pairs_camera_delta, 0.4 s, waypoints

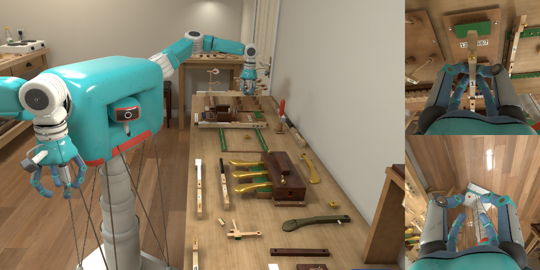R -307 116 681, -3 91 41, -65 -33 69, 42, tips 0 -27 123, 27 0 123, 0 28 123, -27 0 123. L 238 -223 1629, -2 91 40, 63 32 -70, 14, tips 0 13 122, 14 0 122, 0 -14 122, -14 0 122. Base. Camera 1460, 2 -91 -41

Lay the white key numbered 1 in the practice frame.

R: position x=+0 y=+0 z=+0 grip=+1 thumb thumb_x=+0 thumb_y=+0 thumb_z=-1 index index_x=+1 index_y=+0 index_z=+0 middle middle_x=+0 middle_y=+0 middle_z=+0 ring ring_x=-1 ring_y=+0 ring_z=+0 | L: position x=+14 y=+21 z=+46 rotation rx=+0.1 ry=-5.7 rz=-2.7 grip=-13 thumb thumb_x=+0 thumb_y=-11 thumb_z=-6 index index_x=-16 index_y=+0 index_z=-9 middle middle_x=+0 middle_y=+15 middle_z=-8 ring ring_x=+15 ring_y=+0 ring_z=-8 | base forward=+0 left=+0 turn_left=+0.0
